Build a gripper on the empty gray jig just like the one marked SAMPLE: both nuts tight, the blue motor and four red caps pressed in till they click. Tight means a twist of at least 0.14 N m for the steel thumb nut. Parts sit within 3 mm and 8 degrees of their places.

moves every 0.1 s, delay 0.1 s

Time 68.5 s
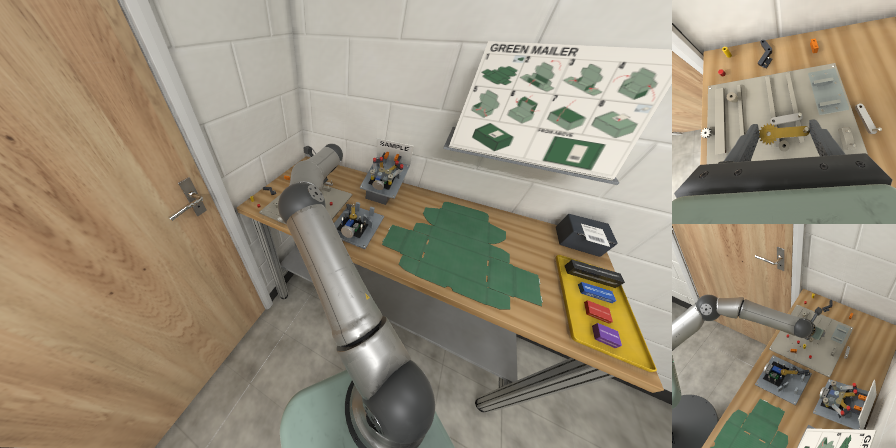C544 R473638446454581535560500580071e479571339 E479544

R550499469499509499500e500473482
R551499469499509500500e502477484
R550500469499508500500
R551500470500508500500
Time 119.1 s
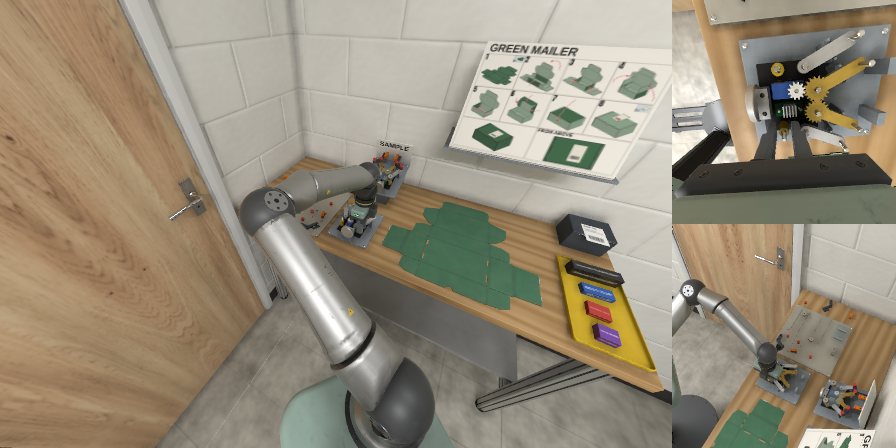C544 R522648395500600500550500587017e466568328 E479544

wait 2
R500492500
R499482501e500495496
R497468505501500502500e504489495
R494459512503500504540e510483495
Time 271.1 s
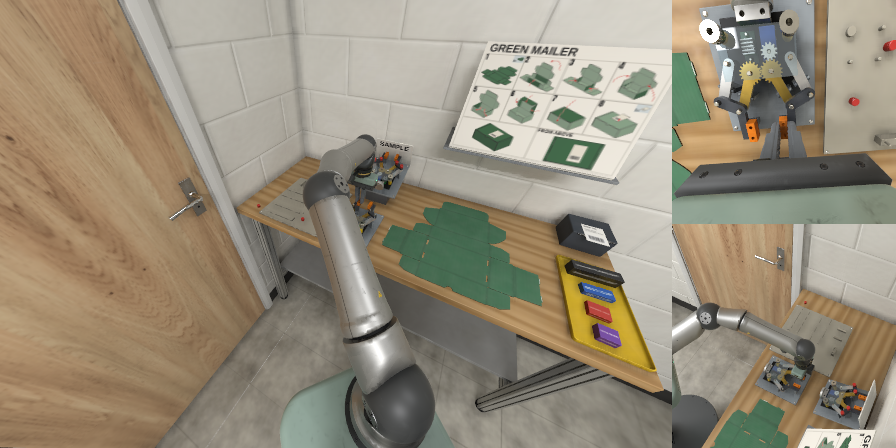C544 R523642430500600500413500550010e493571345 E479544

R500501500500500500508
hold
hold
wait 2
R500492500
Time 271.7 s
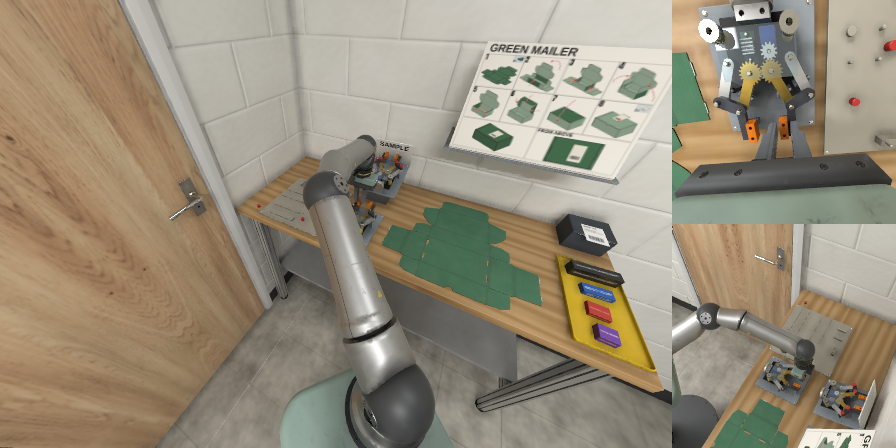C544 R523642430500600500413500550018e493571345 E479544

R497485501500502501509
R481485502501508503500
R462489503503515506500
R450495504503520508500e481499491
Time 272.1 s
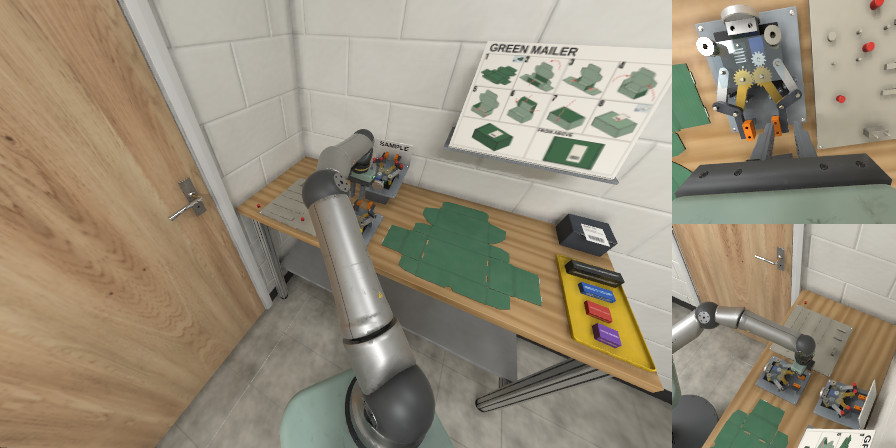C544 R515636430495600502420495560027e491568343 E479544

R447502505502522509500
R444507506502523509500
R444506505502523509500
R444505505501523510500
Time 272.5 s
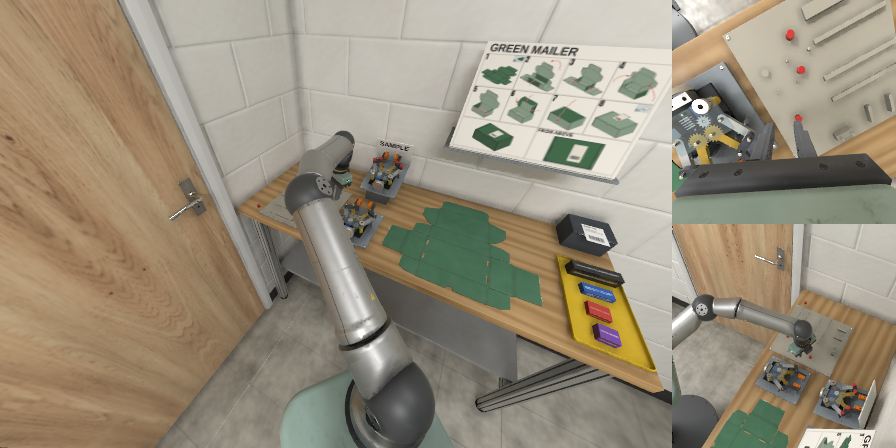C544 R491638433484598509447483583027e482569340 E479544

R445506506500522511500
R445505506499522511500e484508495
R444506505499522512500e481510494
R445506505498522512500
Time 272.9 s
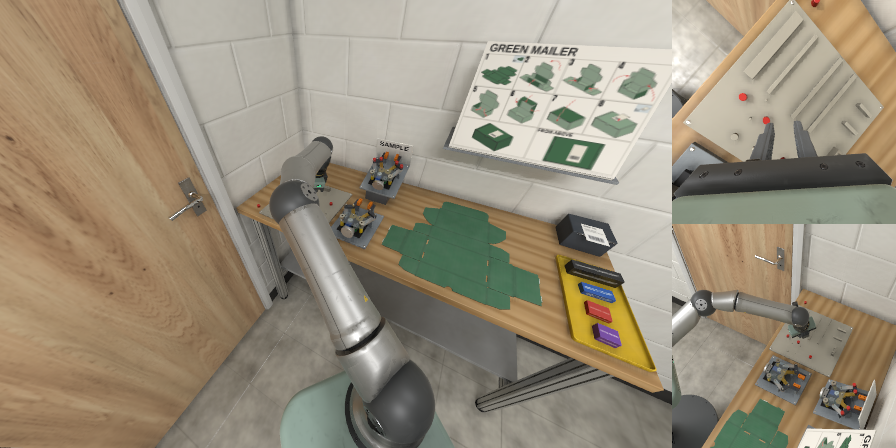C544 R466641436472595516481478596027e475573337 E479544

R446505505498521512500
R445505506497521513500
R444505505496521513500
R445505505495520513500
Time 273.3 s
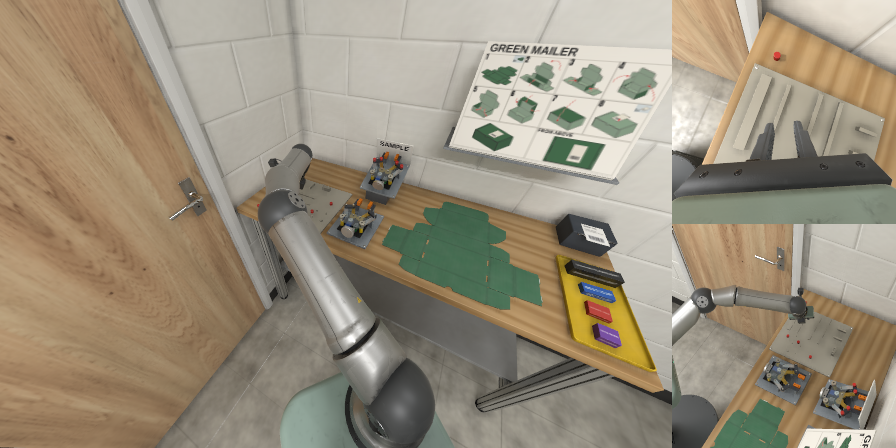C544 R442643439461589522517483597027e469577336 E479544

R445505505495520514500e488517499
R448505506495519514500e489518500
R452505505495517512500e491518501
R467506504497511509500
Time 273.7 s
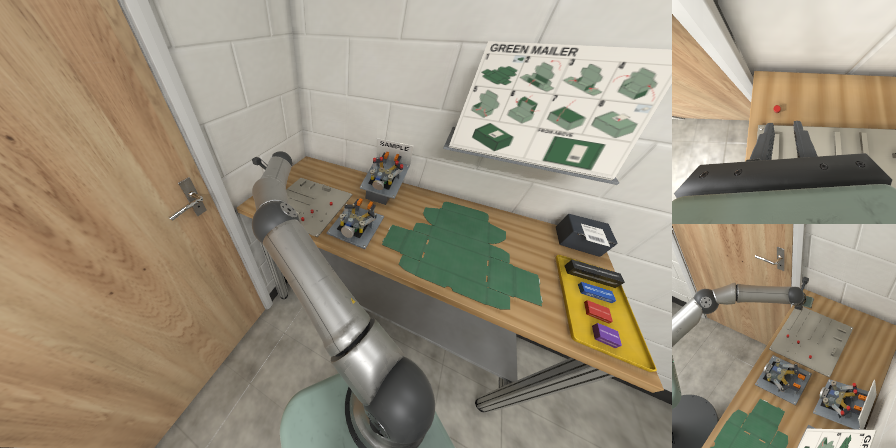C544 R419645441451583528546497589027e465585337 E479544

R482508503499506505500
R494505502
R498503501
hold
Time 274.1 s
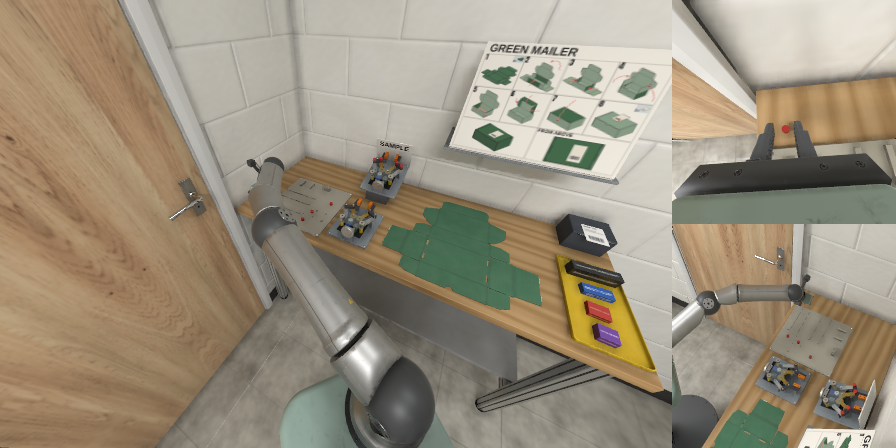C544 R414647442449581530550500586027e464588337 E479544

R501501500
hold
hold
hold
R499508501
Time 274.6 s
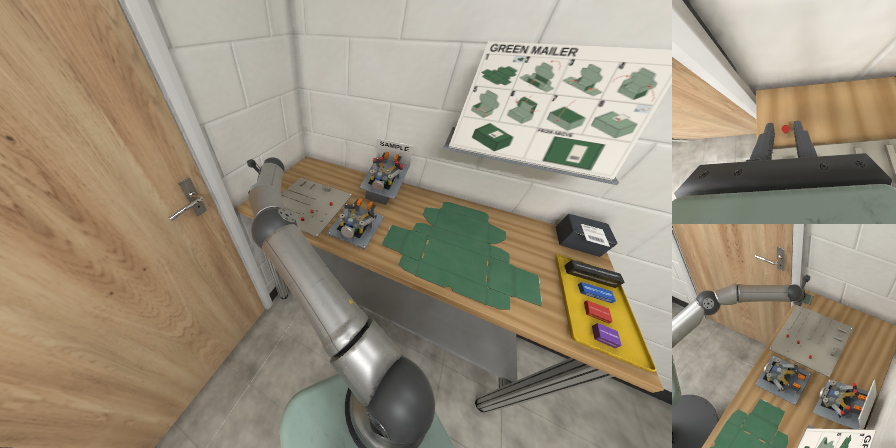C544 R414648442449581530550500586027e464588337 E479544

R497516503
R495519503
R496516502
R497509501
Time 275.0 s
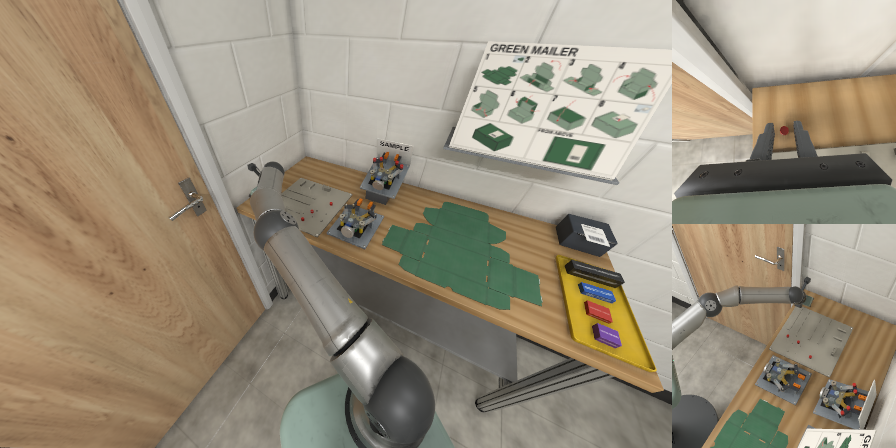C544 R413654443449581530550500586027e464593339 E479544

hold
hold
R500501500500501500473
hold
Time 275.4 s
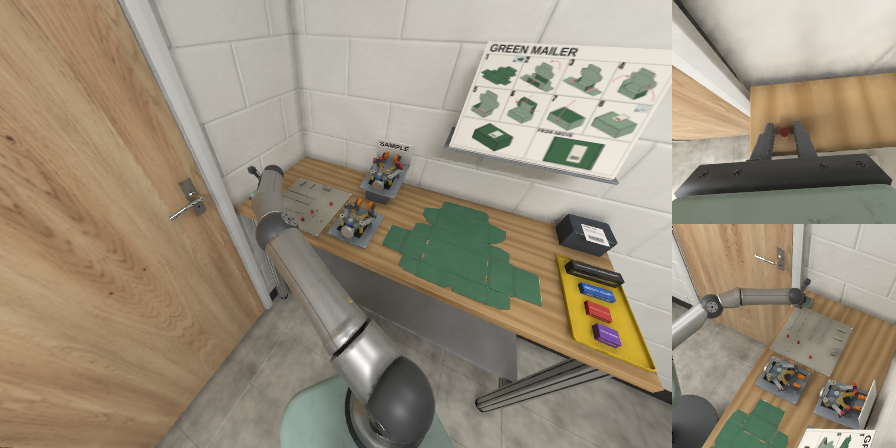C544 R413655443449581530550500586025e464593339 E479544

hold
hold
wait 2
R501492499
R506484498
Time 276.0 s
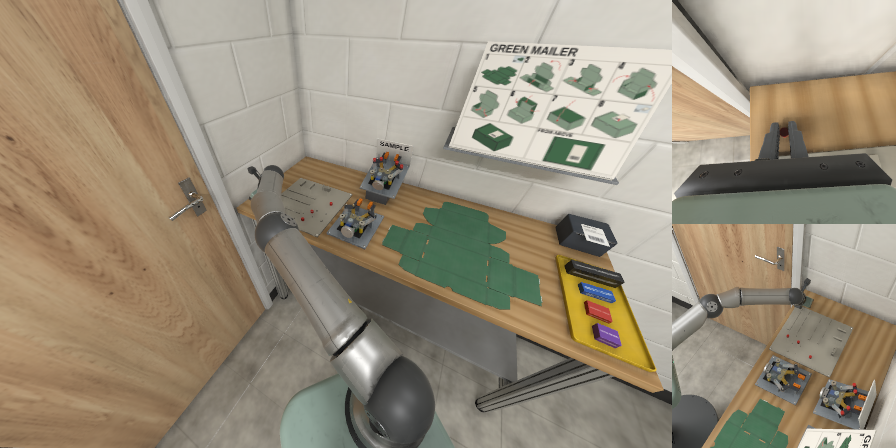C544 R413655443449581530551500586013e464592338 E479544

R522481495
R539483491e502466488
R550487487499499500500e504466486
R554491486
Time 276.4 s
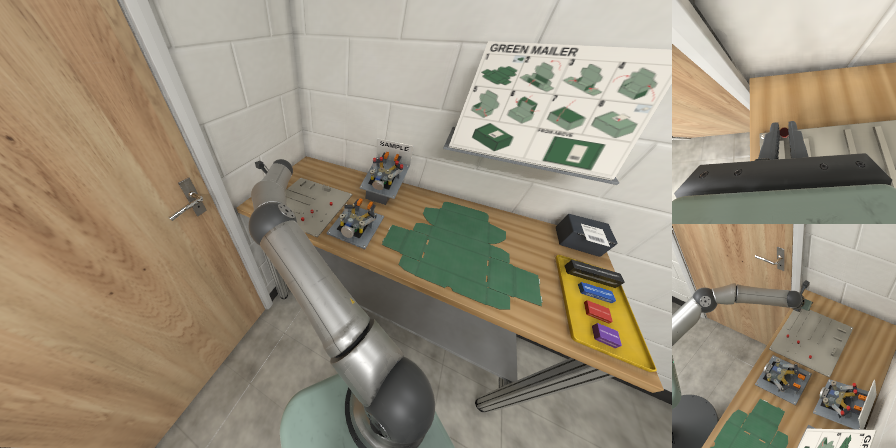C544 R428647439449581530551500586013e465579334 E479544

R555493486
R556493486
R556494486e515476495
R556494486e515479496
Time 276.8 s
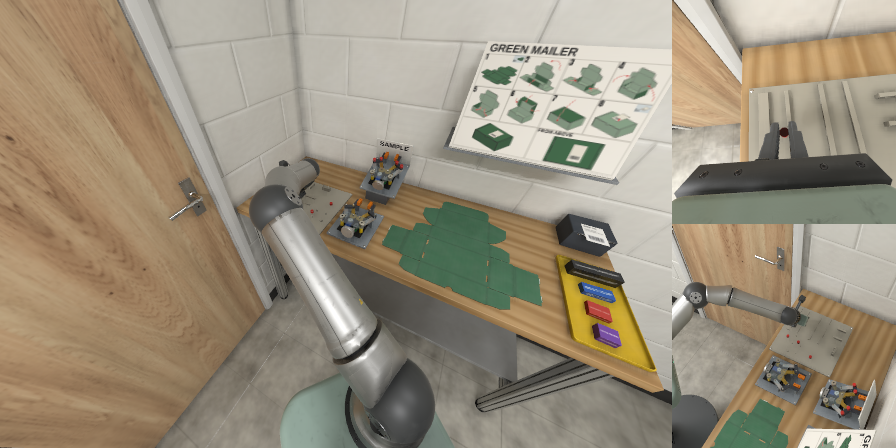C544 R452644433449581530551500586013e471567330 E479544

R556494486e517481498
R556493486e520482500
R556494487e520484501
R556494486e520487502
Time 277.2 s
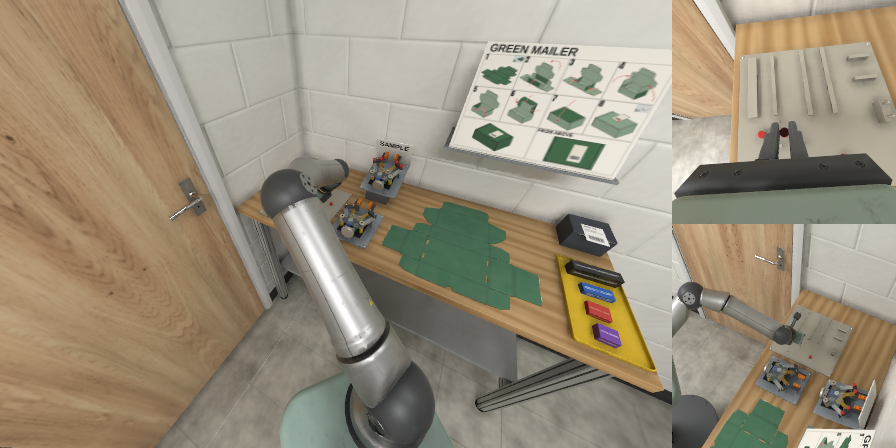C544 R476641426449581530550500586013e479558330 E479544

R556493486e521488503
R555493486e523489503
R555493487500499500500e523491505
R555494487e523493506
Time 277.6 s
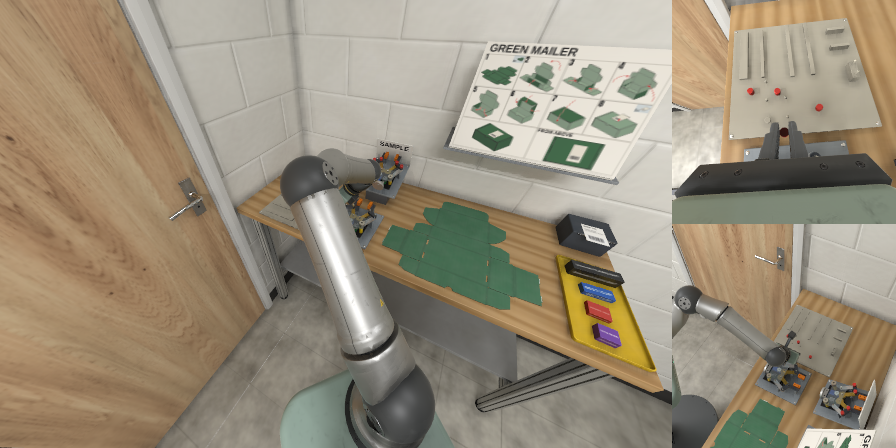C544 R500638419449581530550500587013e489553331 E479544

R555494486e524494506
R555494486e525496506
R553494487e525498507
R549495488e524499507
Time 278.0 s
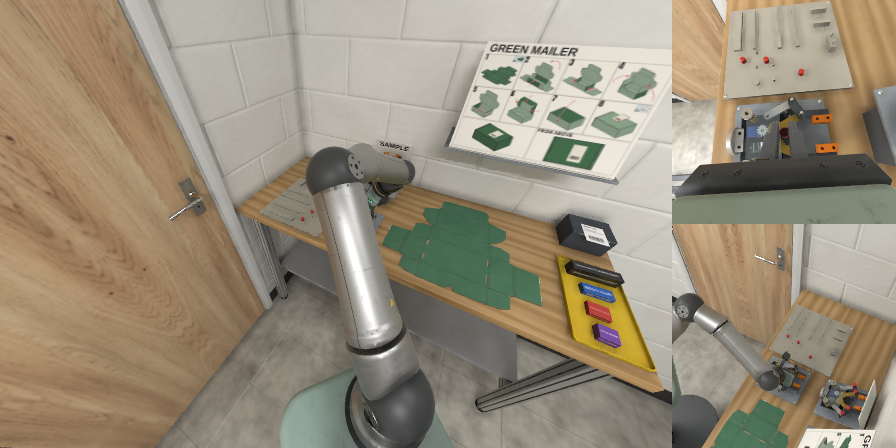C544 R524635413449581529550500587013e500551334 E479544

R535500491e517501507
R520505495
R507505498
R502503499
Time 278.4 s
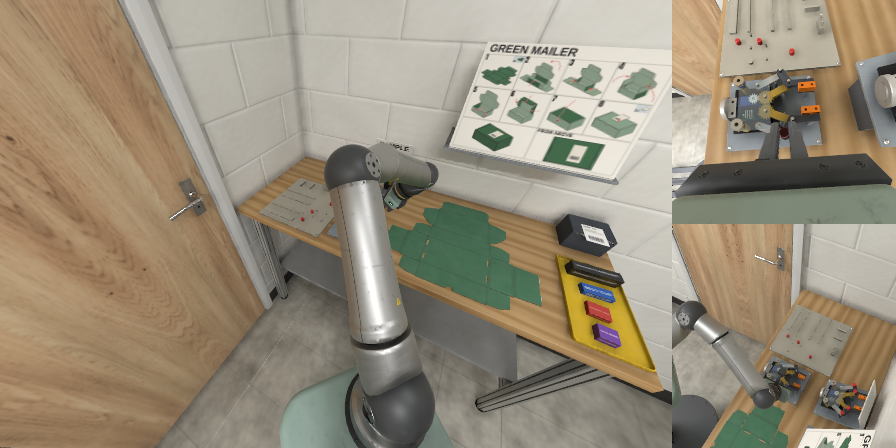C544 R535636410449581529550500587013e505552336 E479544

hold
hold
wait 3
R500502501
R500504501
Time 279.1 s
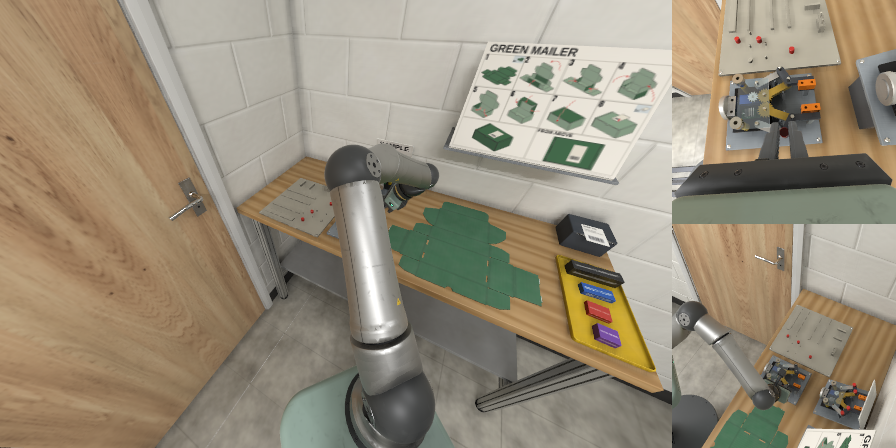C544 R535637410449581529550500587013e505553336 E479544

R500506500
R500506500
R500505500
R500504500
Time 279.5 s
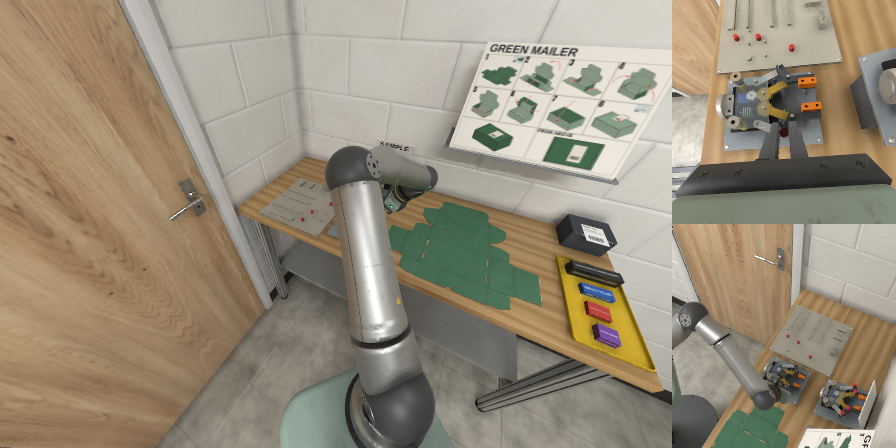C544 R535639410449581529550500587013e505553337 E479544

hold
hold
hold
R500503500
R500506500
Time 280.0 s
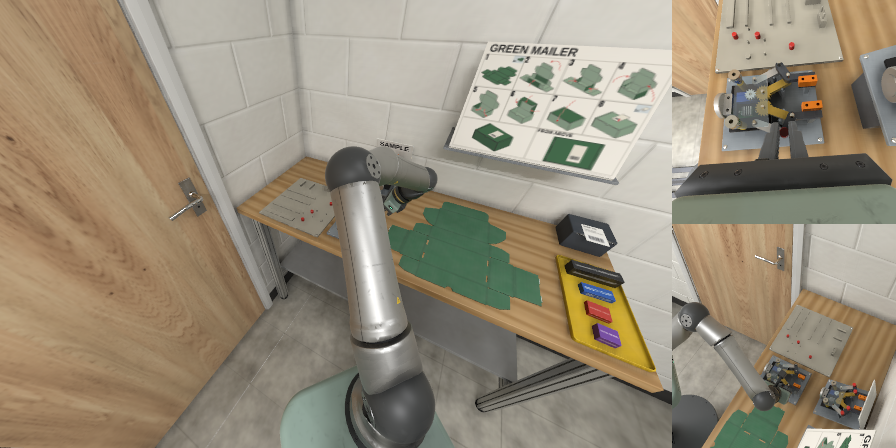C544 R535640410449581529550500587013e505554337 E479544

R500508500
R500510500
R499510500
R499510500
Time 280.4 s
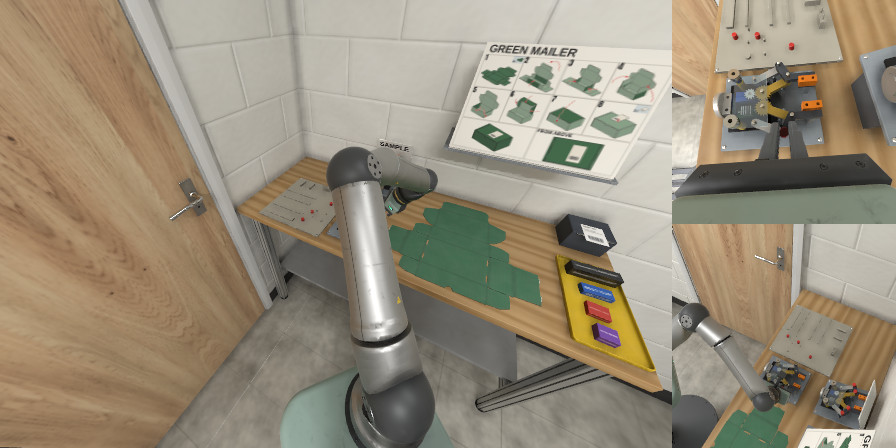C544 R535641411448580530550500587013e506554338 E479544

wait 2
R499507500
R499503500
R499500500
R499497500
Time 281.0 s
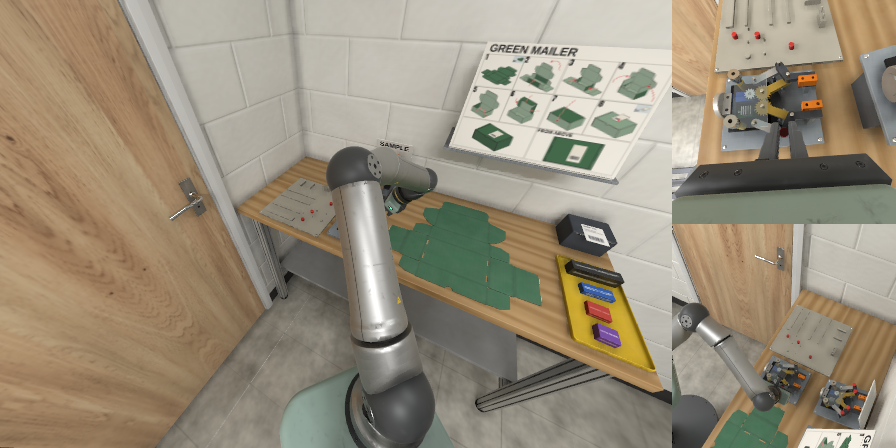C544 R535640410449581529550500587013e505554337 E479544

R500497500
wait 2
R500499500
R500501500500500500510
R500501500500500500507
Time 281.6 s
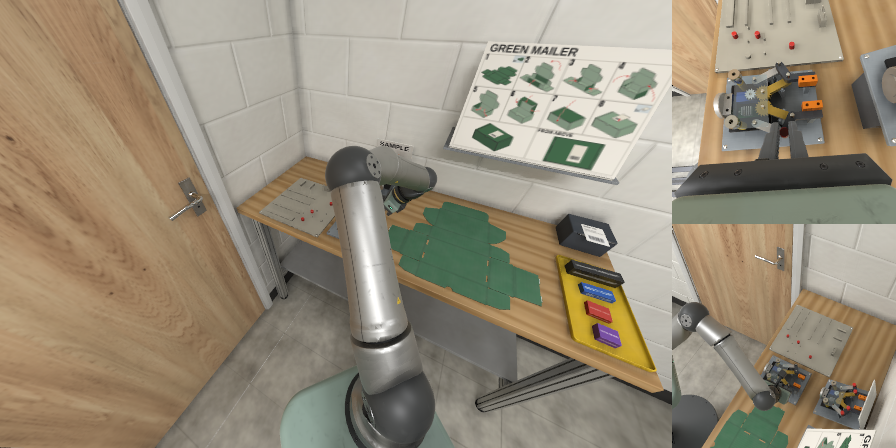C544 R535640410449581529550500587013e505553337 E479544

hold
hold
hold
hold
R500493500
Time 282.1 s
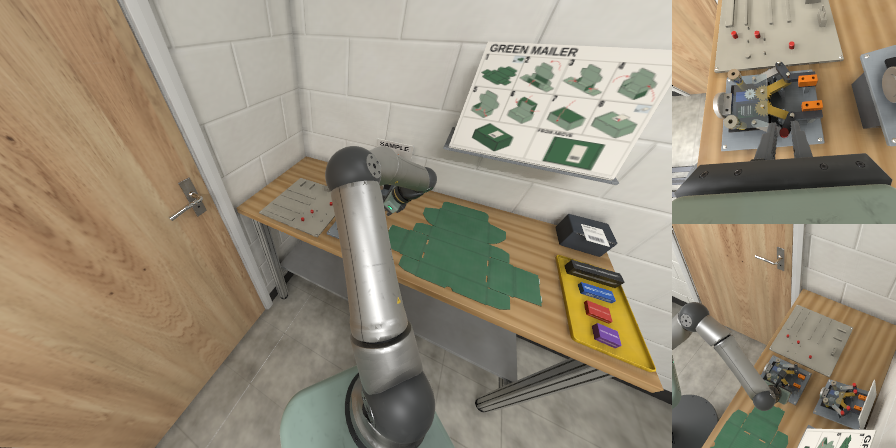C544 R535640410449581529550500587020e505554337 E479544

R498486502500500499507e496497496
R486485510497500495500e485501496
R473490520494500490500e475507498
R464497527493500486500
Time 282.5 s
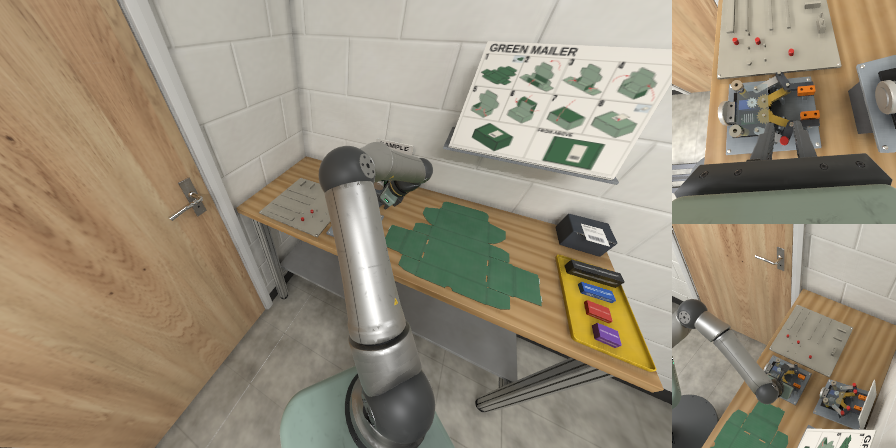C544 R529635415455586525550500587027e499554336 E479544

R461504530492500485500
R460507531492500485500
R461507531492500484500
R461506530492500484500e481539517
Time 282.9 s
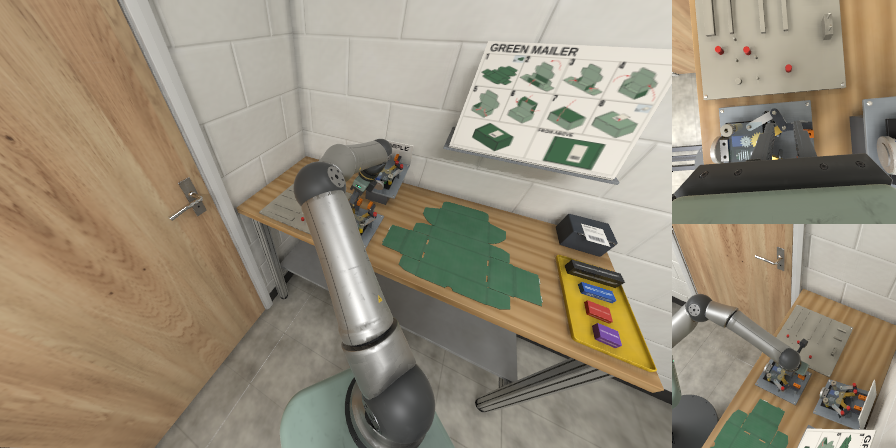C544 R512637429477596513549500587027e488565340 E479544

R461509530492500485500e490544521
R465515527493500487500e499546524
R470520523494500489500e509544524
R481520514496500493500
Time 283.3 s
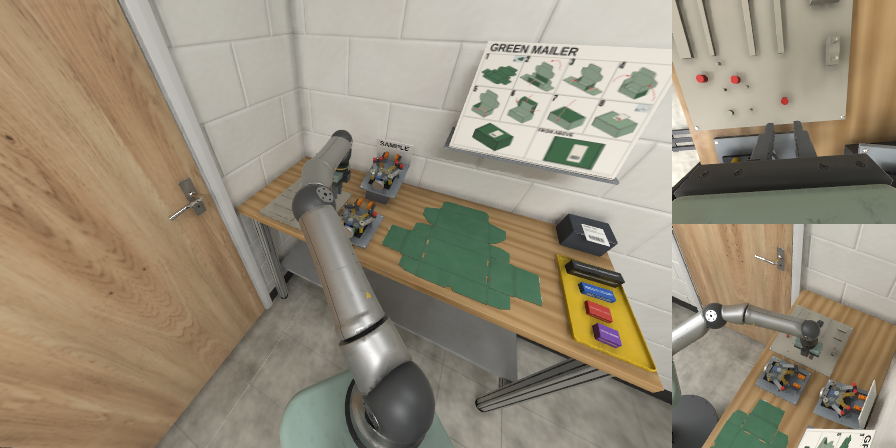C544 R497643440497600501549500587027e487585350 E479544

R493515506
R498508502
R499504501500499500500
hold
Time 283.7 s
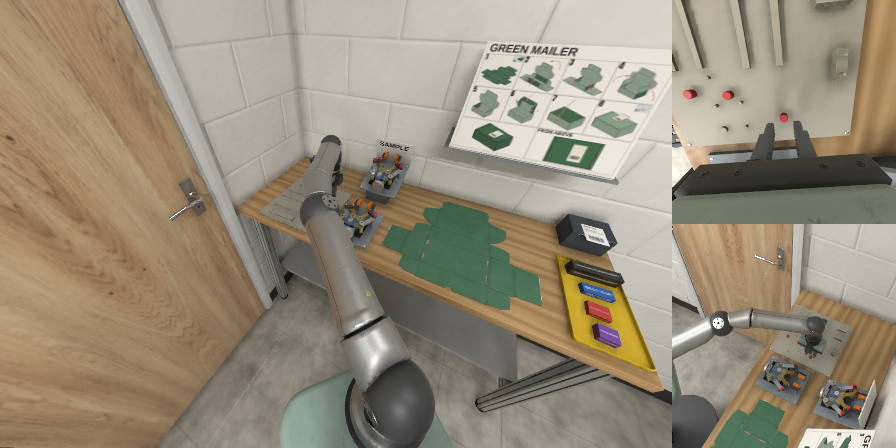C544 R495647442500600500549500587027e488590352 E479544

hold
hold
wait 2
R500508500
R500516500500501500500
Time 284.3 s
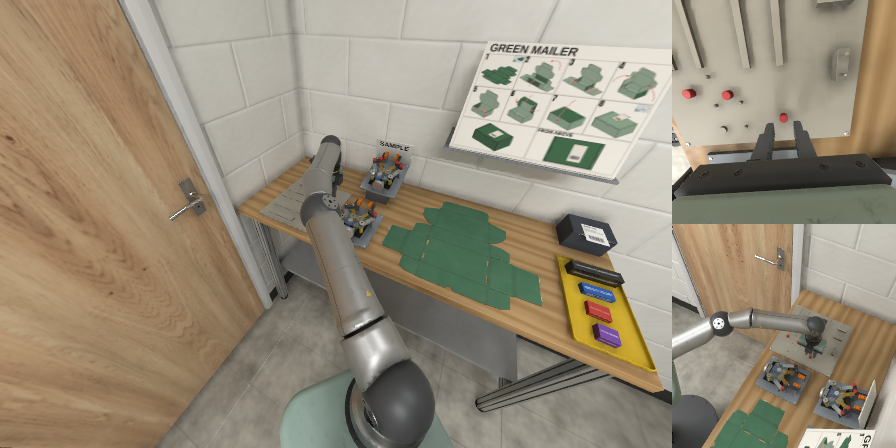C544 R495648442500600500549500587027e488590352 E479544

R499519500
R500516500
R500510500
hold
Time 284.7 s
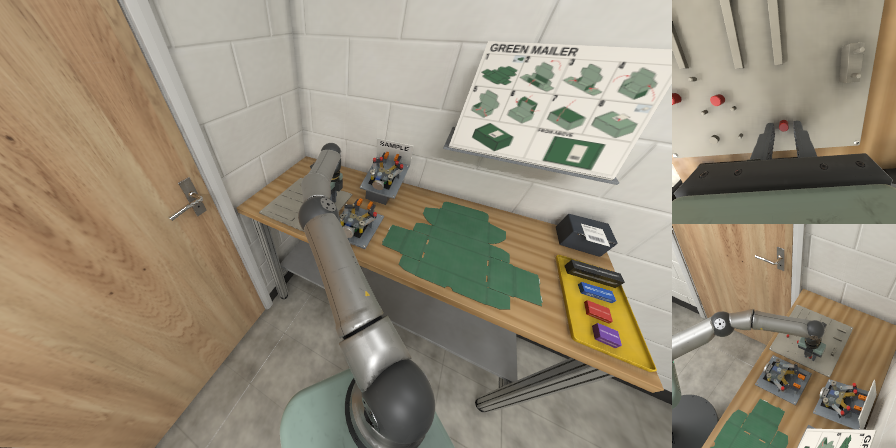C544 R495655442500600500550500587027e487592352 E479544

hold
R500500500501500500473
hold
R500500500500500500500
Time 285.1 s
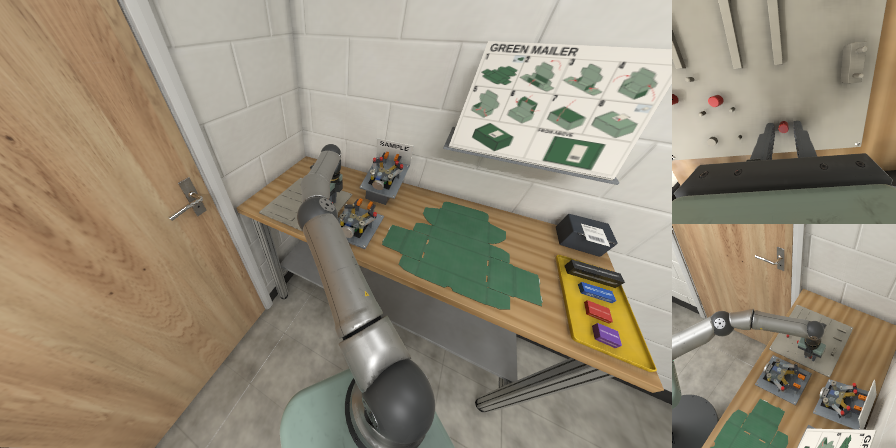C544 R495655442500600500549500587013e486592352 E479544

R501500500
hold
hold
hold
R500491500
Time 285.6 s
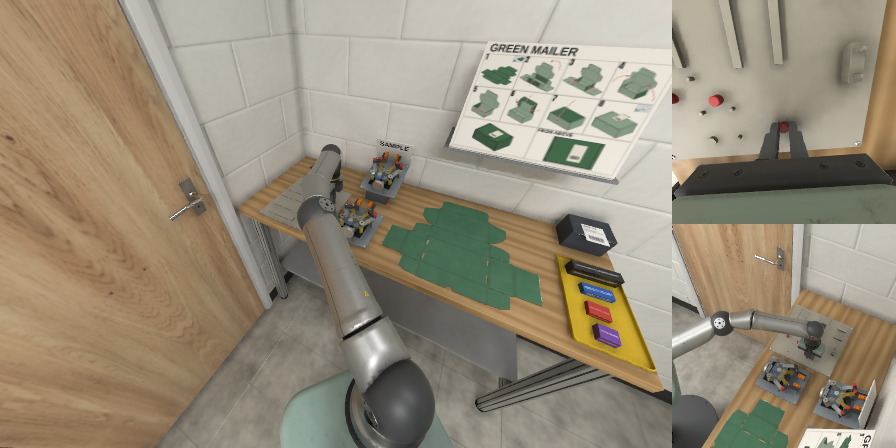C544 R495655442500600500549500587013e486592352 E479544

R502481499
R511470493500502500500
R521463486500503500500e495474489
R533467477500504500500
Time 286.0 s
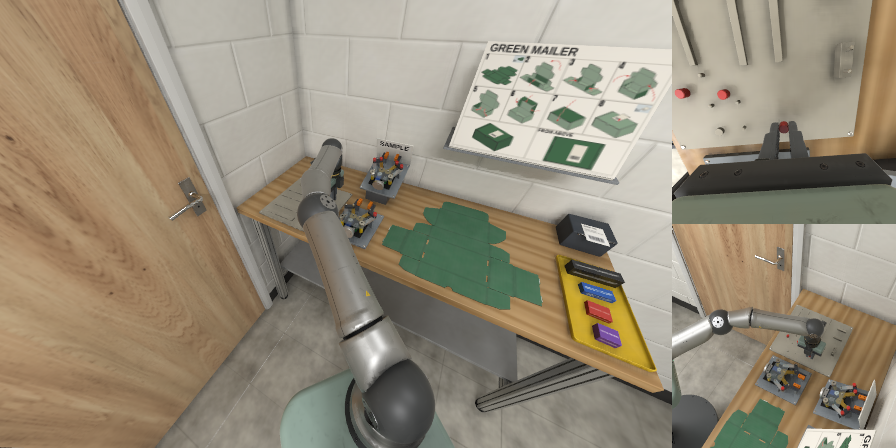C544 R498646440500600500551500586013e486584349 E479544

R541479471499505500500
R547489468499506500500
R548494468500506499500
R547496468500506499500e498483489
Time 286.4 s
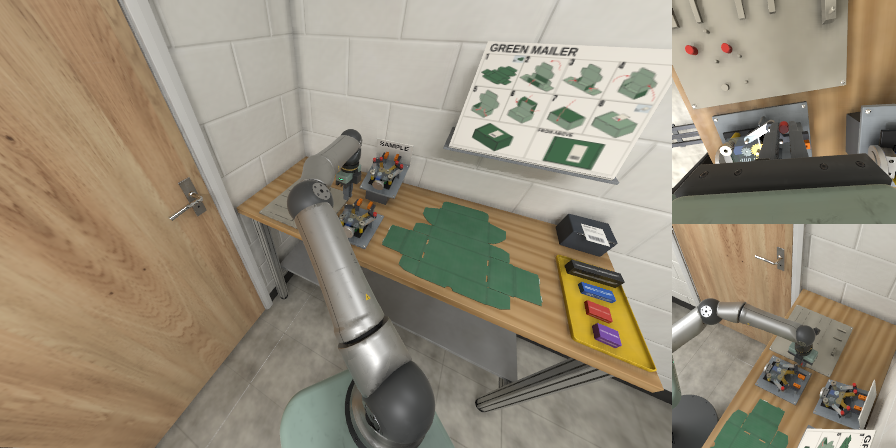C544 R516637427499600501558500582013e484571342 E479544

R543498471499505499500
R531502480499504500500
R517506488
R507506495500501499500
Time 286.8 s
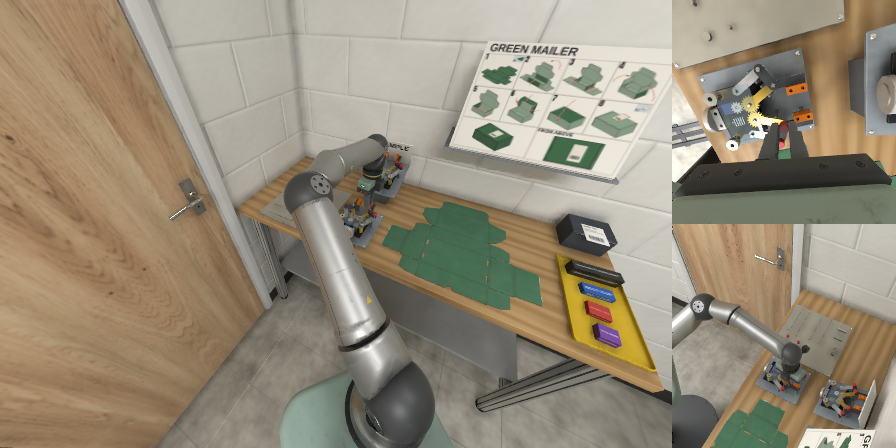C544 R532637416499600500563500577013e484567340 E479544

hold
R500501500
hold
hold
hold
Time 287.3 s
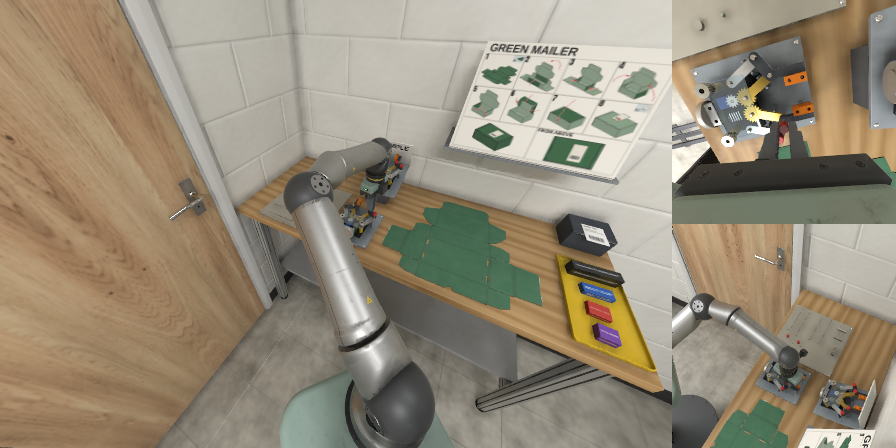C544 R533638415500600500564500577013e484567340 E479544

hold
R499499501498500498500
R499499501496500496500
R499499502496500495500
R499499501496500495500
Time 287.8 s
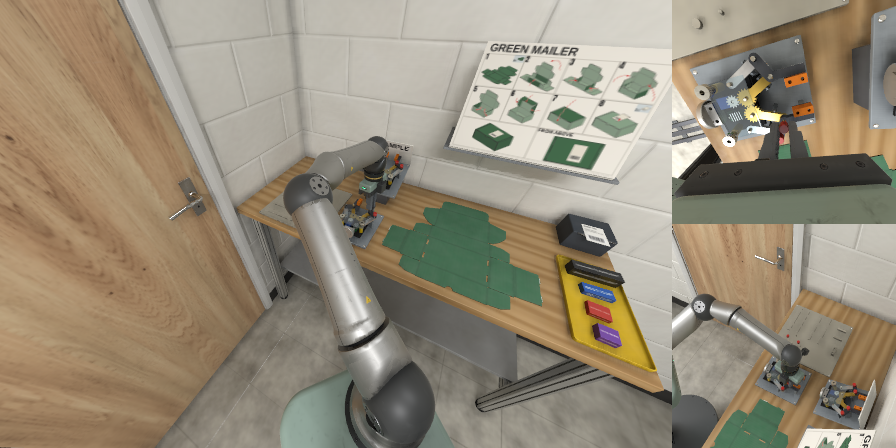C544 R532638416505600496564500577013e483570341 E479544

R499500500497500497500
R499501501
R500504500
R500506500
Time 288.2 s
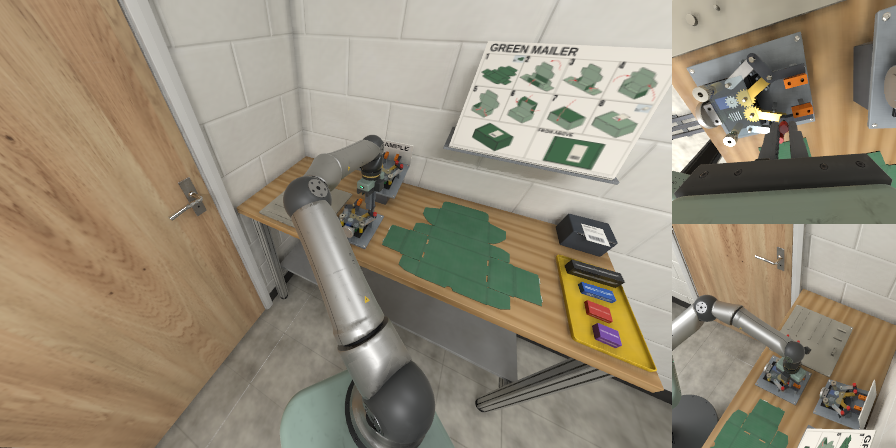C544 R532638416508599493564500577013e483571342 E479544

R500505500
R500504500
R500502500
hold
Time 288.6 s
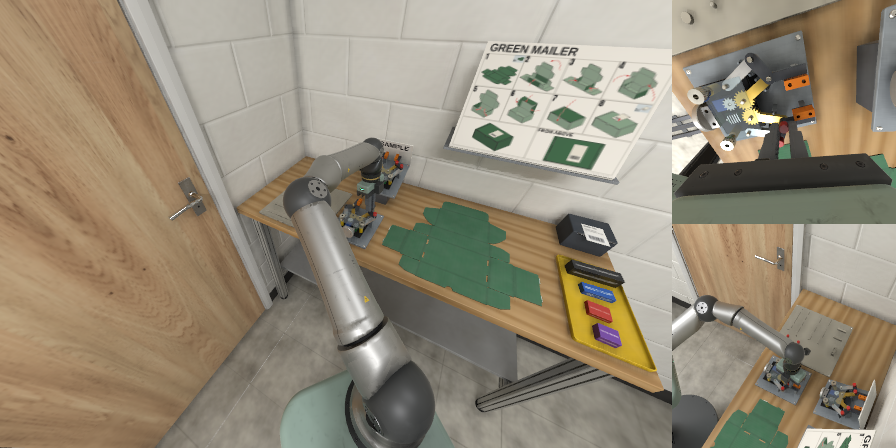C544 R532640416508599493564500577013e483572342 E479544

hold
R500503500
R500506500
R500508500
R500511500
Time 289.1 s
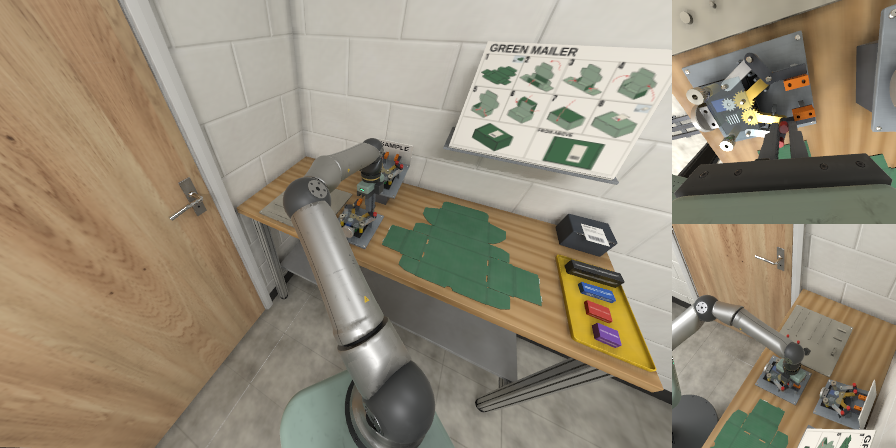C544 R532640416508600494564500577013e483572342 E479544

hold
hold
R500510499
hold
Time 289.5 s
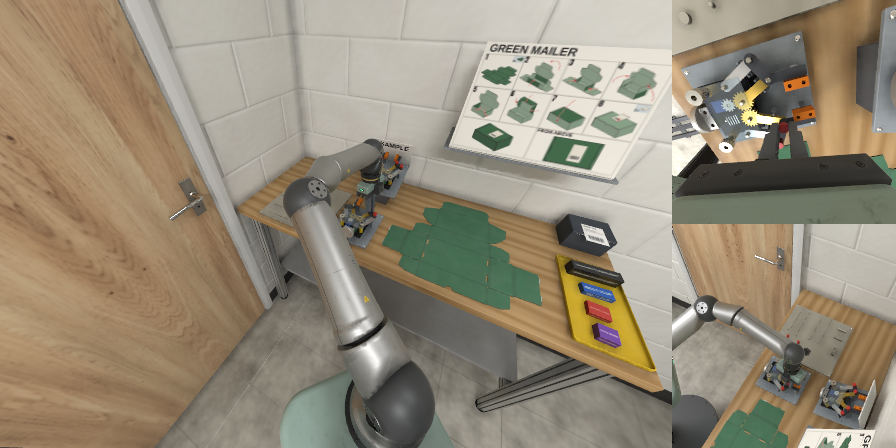C544 R532641416508600494564500577013e483572342 E479544

hold
R500506499
R500503499
R500500499
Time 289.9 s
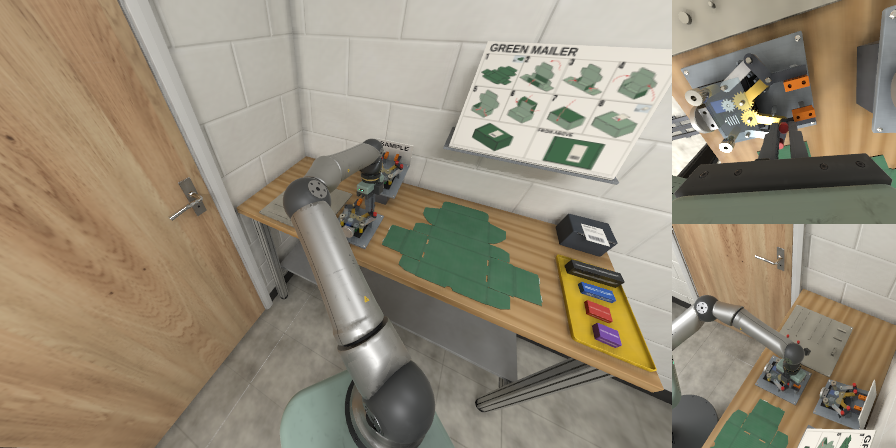C544 R532641416508599494564500577013e483572342 E479544

R500497499
R500496500
hold
hold
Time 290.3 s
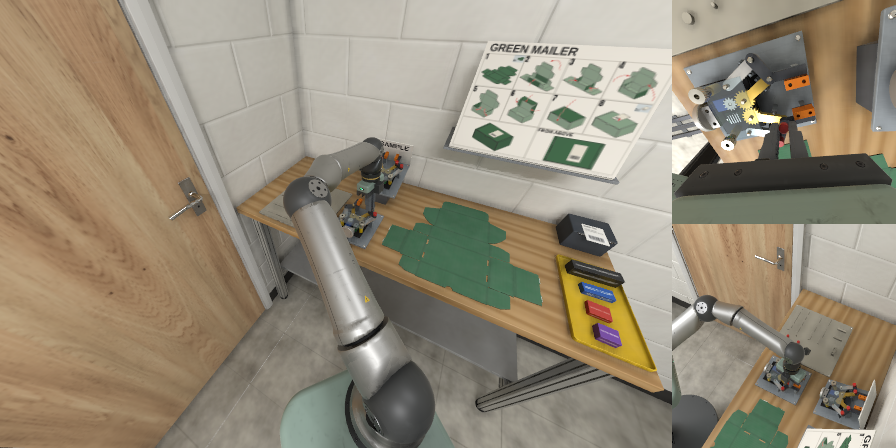C544 R532640416508599493564500577013e483571342 E479544

hold
R500507500
R500513500
R500511500
hold
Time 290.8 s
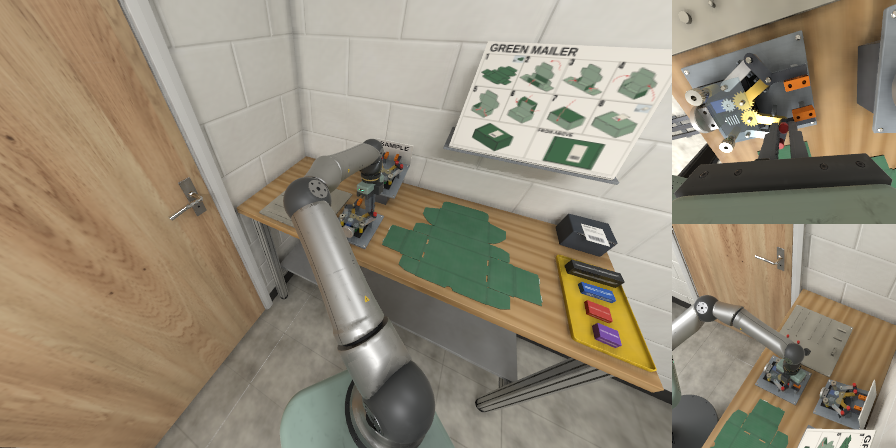C544 R532641416508599494564500577013e483572342 E479544

hold
hold
hold
R500506499
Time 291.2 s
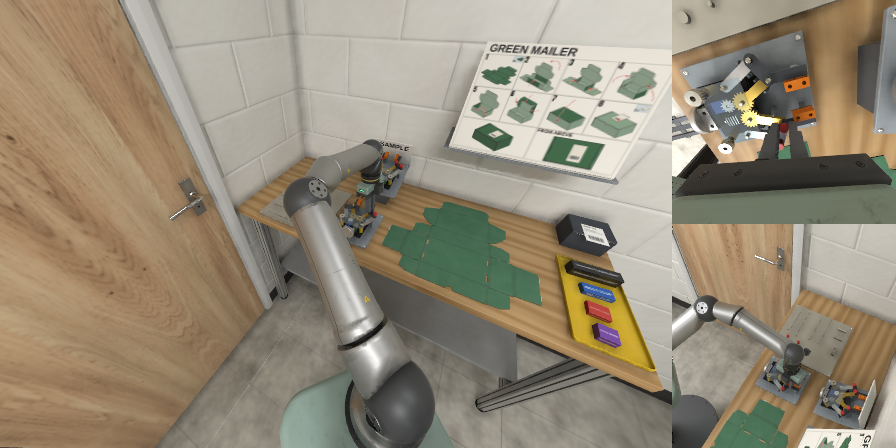C544 R532641416508599494564500577013e483572342 E479544

R500503499e497503500
R500499500
R501497500
R501496500
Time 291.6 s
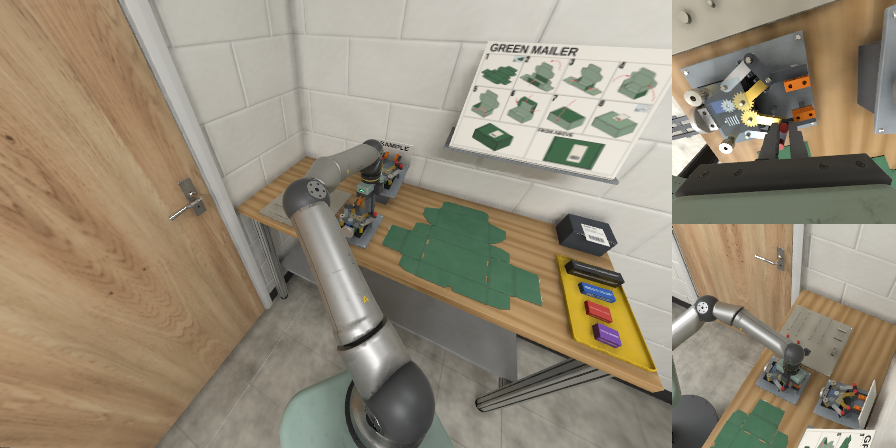C544 R532641416508599493564500577013e483572342 E479544

hold
hold
hold
R500508500
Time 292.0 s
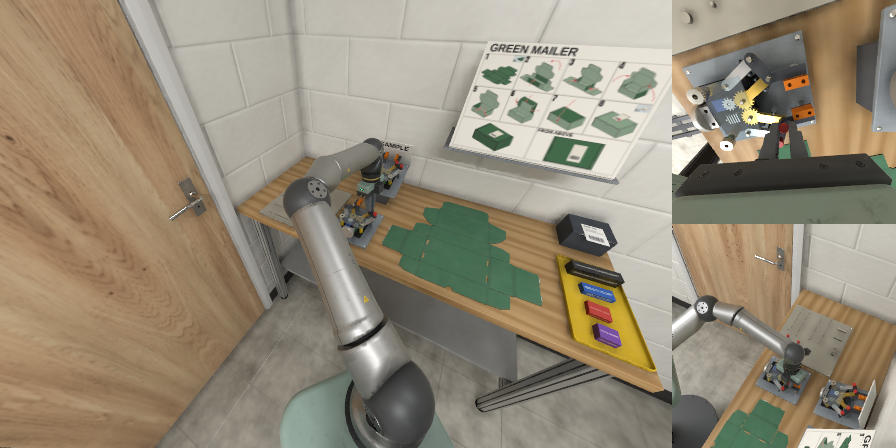C544 R532640416508599493564500577013e483572342 E479544

R500515500
R500512500
hold
hold
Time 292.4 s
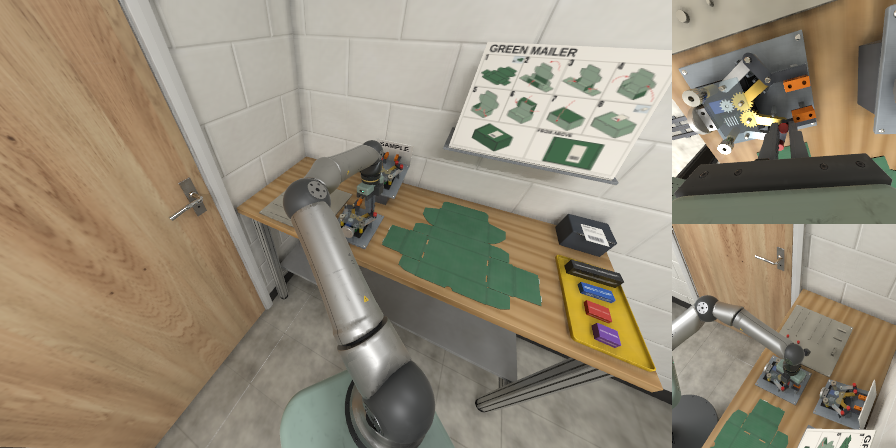C544 R532642416508599494564500577013e483573343 E479544

hold
R500506499
R500503499
R500500500
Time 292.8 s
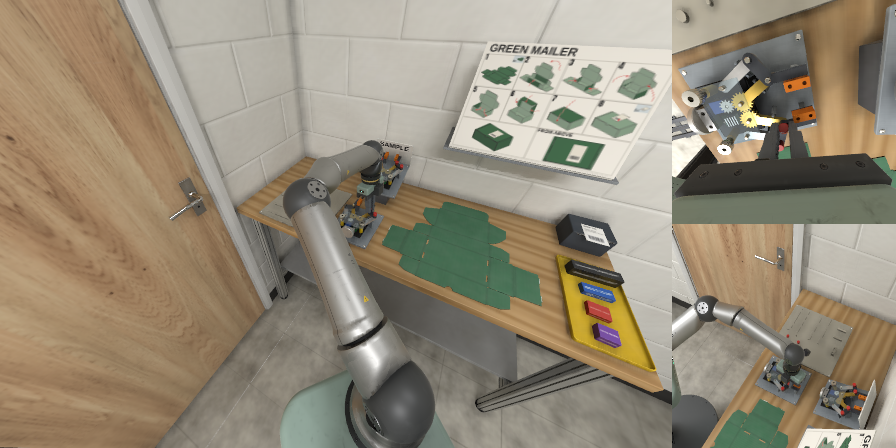C544 R532642416508599494564500577013e482573342 E479544

R500497500
R500496500
hold
hold
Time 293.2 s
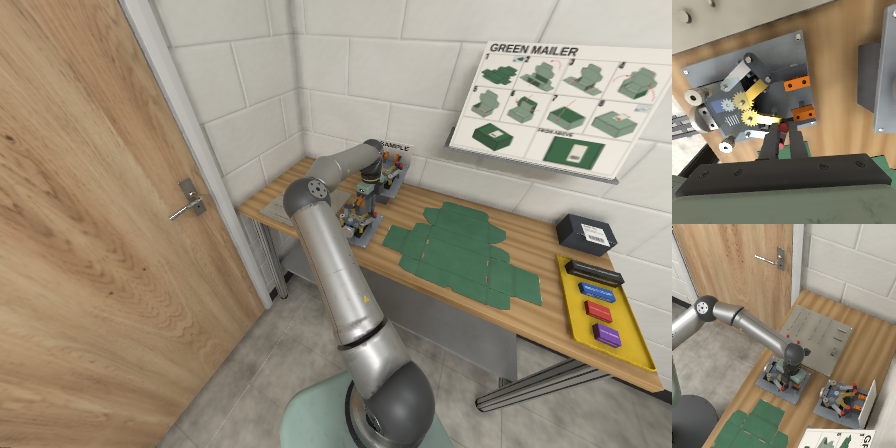C544 R532641416508599493564500577013e483572342 E479544

hold
R500509500
R500517500
R500514500
R500514500
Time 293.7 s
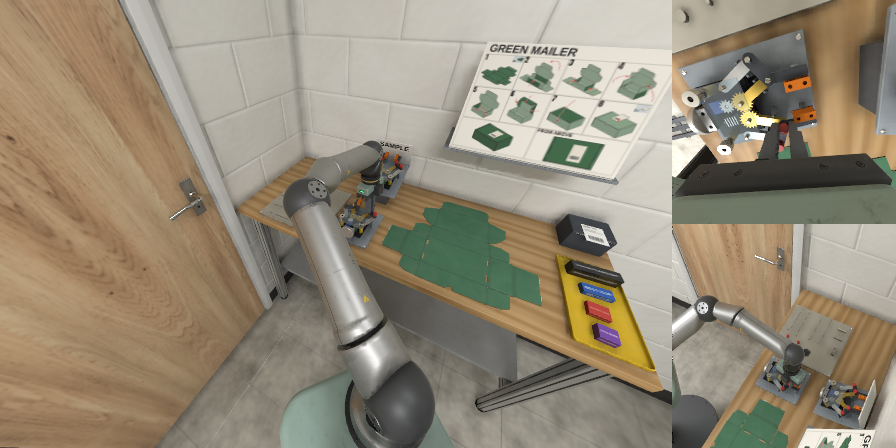C544 R532643416508600494564500577013e483573343 E479544

R500514500
hold
hold
R500510500
R500505500
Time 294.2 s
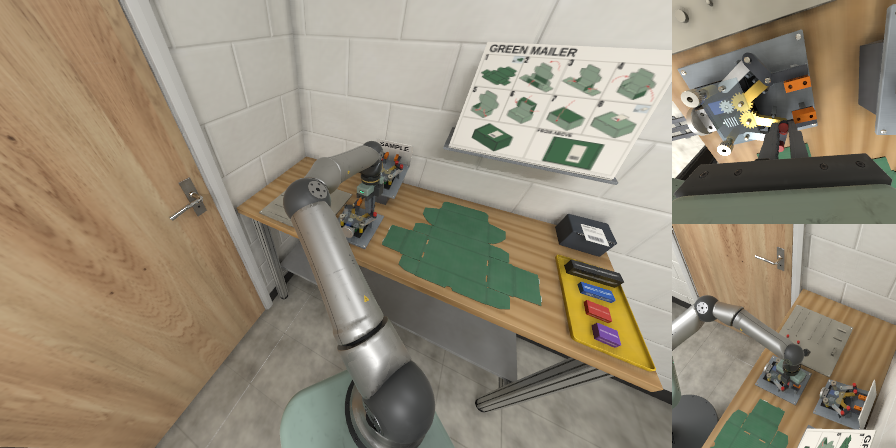C544 R532642416508600494564500577013e483573343 E479544

R500501500
R500497500
hold
R500498500
